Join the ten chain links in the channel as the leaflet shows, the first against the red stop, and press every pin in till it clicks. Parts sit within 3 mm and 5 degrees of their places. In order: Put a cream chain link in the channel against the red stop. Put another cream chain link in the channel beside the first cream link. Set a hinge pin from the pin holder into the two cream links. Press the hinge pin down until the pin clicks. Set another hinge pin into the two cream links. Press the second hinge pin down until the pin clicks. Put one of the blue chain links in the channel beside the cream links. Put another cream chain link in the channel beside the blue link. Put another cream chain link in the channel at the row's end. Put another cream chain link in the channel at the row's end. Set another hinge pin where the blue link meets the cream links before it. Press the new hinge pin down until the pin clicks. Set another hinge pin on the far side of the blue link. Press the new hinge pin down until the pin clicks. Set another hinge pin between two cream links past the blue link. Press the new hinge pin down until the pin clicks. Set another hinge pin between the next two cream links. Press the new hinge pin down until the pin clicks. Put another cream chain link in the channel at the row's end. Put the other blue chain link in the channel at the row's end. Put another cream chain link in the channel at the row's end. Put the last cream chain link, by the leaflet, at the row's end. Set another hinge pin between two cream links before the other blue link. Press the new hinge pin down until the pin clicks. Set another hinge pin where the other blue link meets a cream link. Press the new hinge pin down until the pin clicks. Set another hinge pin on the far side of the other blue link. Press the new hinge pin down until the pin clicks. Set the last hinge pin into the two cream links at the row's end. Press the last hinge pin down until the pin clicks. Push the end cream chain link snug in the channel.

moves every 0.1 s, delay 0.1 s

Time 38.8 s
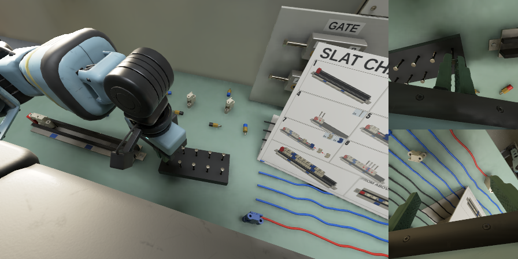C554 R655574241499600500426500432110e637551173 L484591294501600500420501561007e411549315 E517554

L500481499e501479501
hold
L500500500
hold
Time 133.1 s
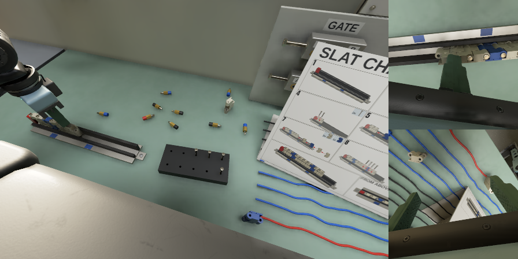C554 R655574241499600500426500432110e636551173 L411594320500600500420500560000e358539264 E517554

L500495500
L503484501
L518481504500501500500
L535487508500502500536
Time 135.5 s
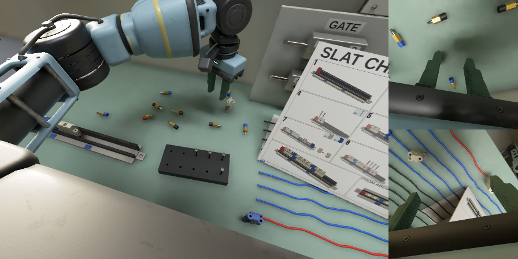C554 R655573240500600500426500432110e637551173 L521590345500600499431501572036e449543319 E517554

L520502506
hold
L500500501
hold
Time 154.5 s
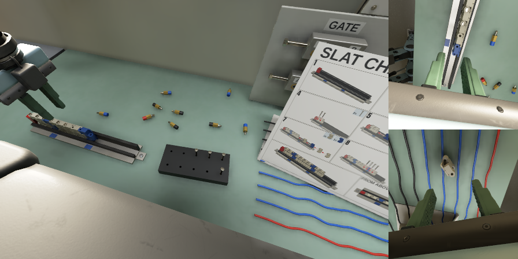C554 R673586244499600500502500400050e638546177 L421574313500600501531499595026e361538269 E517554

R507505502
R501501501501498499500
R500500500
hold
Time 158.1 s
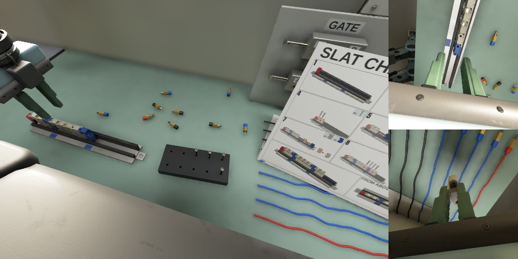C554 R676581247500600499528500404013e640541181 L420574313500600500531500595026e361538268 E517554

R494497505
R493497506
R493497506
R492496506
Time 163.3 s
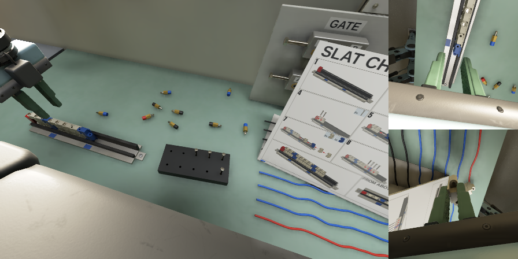C554 R644573245500600500504500400013e636537170 L420573313500600500530500595026e360538268 E517554

B499515500
B499519500
B498522500
B498525499
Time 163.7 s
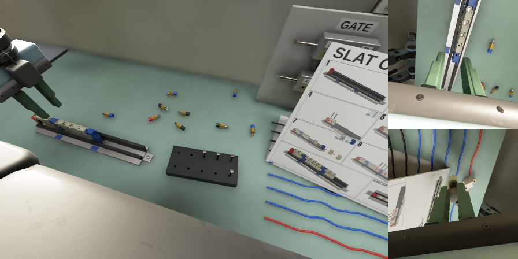C554 R644573245500600500504500400013e636537170 L420573313500600500531500595026e360538268 E517554

B498528499
B498530500
B497532500
B497534500
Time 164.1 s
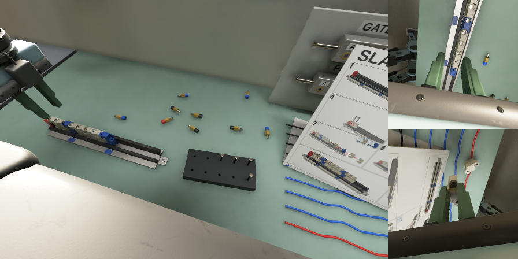C554 R644573245500600500504500400013e636537170 L420573313500600500530500595026e361538268 E517554

B497536499
B497537499
B497538500
R500500500 B497539500
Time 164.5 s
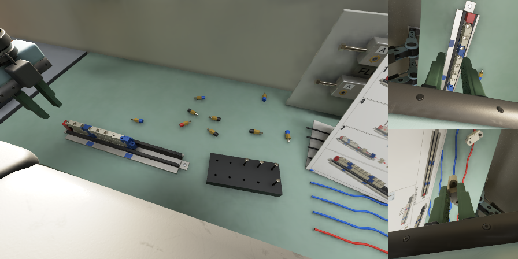C554 R644573245500600500504500400013e636537170 L420573313500600500530500595026e361538268 E517554

B497538499
B497538499
B497537500
B497536500
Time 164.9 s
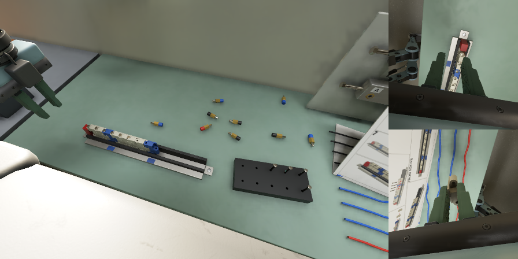C554 R644573245500600500504500400013e636537170 L420573313500600500531500595026e361538268 E517554

B497534500
B498533499
B498531499
B498528500
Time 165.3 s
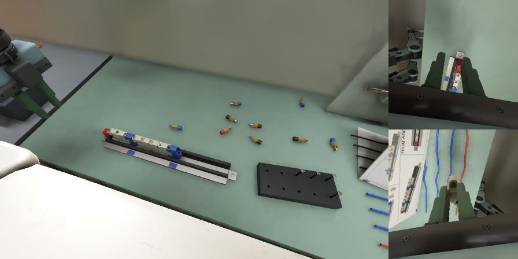C554 R644573245500600500504500400013e637537170 L420573313500600500531500595026e361538268 E517554

B498524500
B498521500
B498518500
B499515500
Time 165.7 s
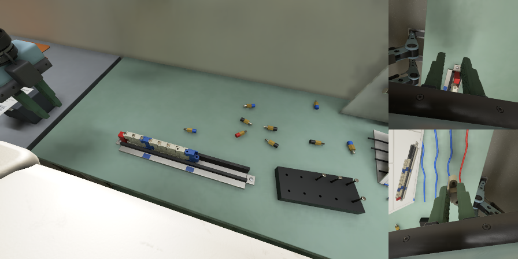C554 R644573245500600500504500400013e637537170 L420573313500600500531500595026e361538268 E517554

B500511500
B500508500
hold
hold
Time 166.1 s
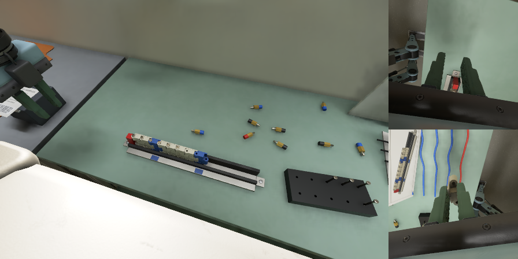C554 R644573245500600500504500400013e637537170 L420573313500600500531500595026e361538268 E517554

hold
hold
hold
hold
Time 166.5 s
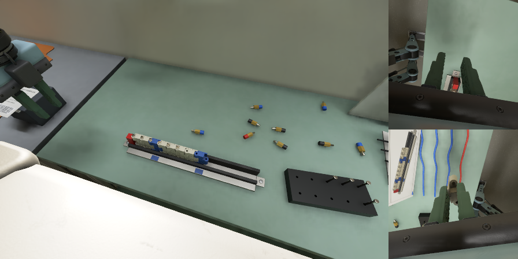C554 R644573245500600500504500400013e636537170 L420573313500600500530500595026e360538268 E517554

hold
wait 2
R499501500500501500500
R499501499
R499501499500501500500
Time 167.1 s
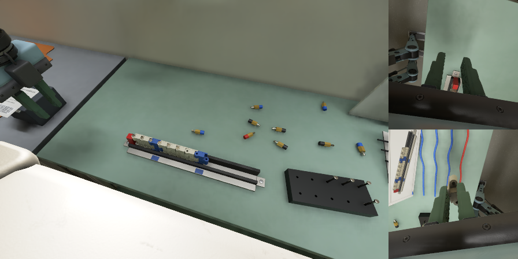C554 R644573245500600500504500400013e636537170 L420573313500600500530500595026e361538268 E517554

R498501499500502500500
R498502499500502500500e501505499
R498502499500502500500e500505500
R498502500500502500500e501504500
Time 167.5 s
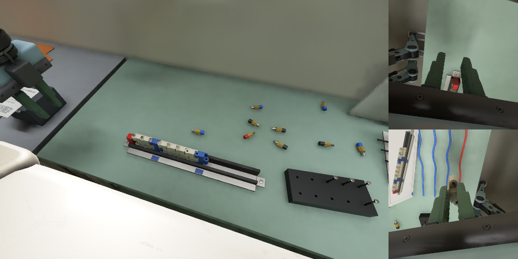C554 R643574244500600500501500400013e636538170 L420573313500600500530500595026e361538268 E517554

R497503499500503500500e501505500
R497502499500503500500e501505500
R497503499500503500500e501504500
R496503500500503500500e501504500
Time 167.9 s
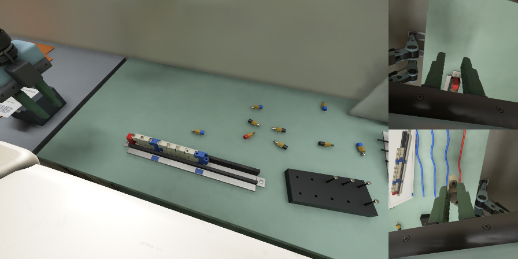C554 R642575244500600500498500400013e636540170 L420573313500600500530500595026e361538268 E517554

R496503500500503500500e501505500
R495503500500503500500e500506501 Le500501501
R494504500500503500500e500507501 Le500499500
R494504501500504500500e499506501
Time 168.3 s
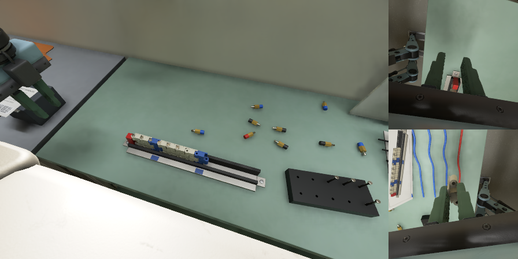C554 R640576244500600500493500400013e636542170 L420572312500600500530500595026e361538268 E517554

R494504501500504501500e500505502
R493504502500503500500e500506503
R493505502500503500500e500507504
R492504503500503500500e500508504
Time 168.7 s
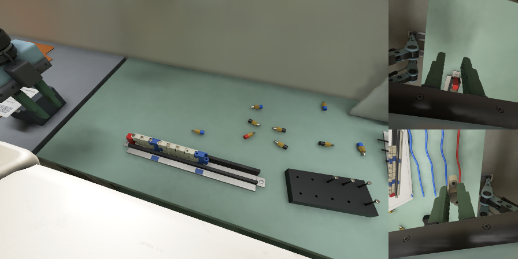C554 R637578244500600500488500401013e636545170 L420573312500600500530500595026e361538268 E517554

R492504504500503500500e501507505
R491504505500503500500e501506504
R490504505500503501500e502506506
R490502505500503500500e502505506
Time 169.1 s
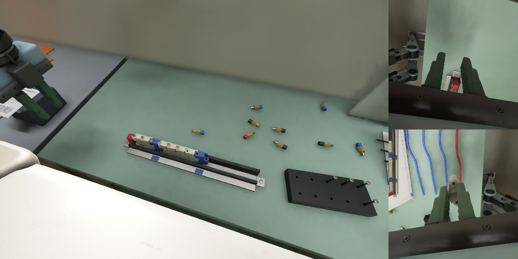C554 R633581246500600500483500401013e637549173 L420573313500600500531500595026e361538268 E517554

R490503505500502500500e502505507
R490501507500502500500e502503507
R489503506500502501500e501503509
R488502507500502500500e502501508
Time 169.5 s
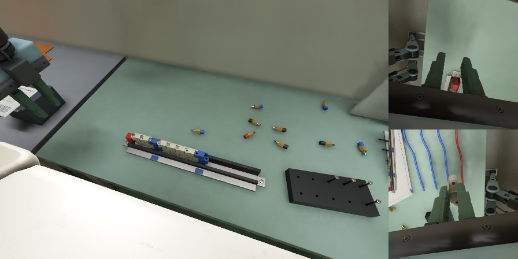C554 R629581248500600500479500402013e638549176 L420572312500600501530500595026e361538268 E517554

R488503507500502500500e503500507
R489501507e503499507
R489499507500501500500e503497507
R490498507e502496509
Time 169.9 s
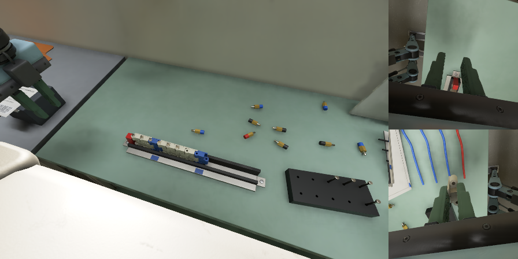C554 R624581251500600500477500403013e639549179 L420572312500600500530500595026e361538268 E517554

R490500506500501501500e502494505
R491500506e502492504
R493500504e502493503
R495498504e501495504
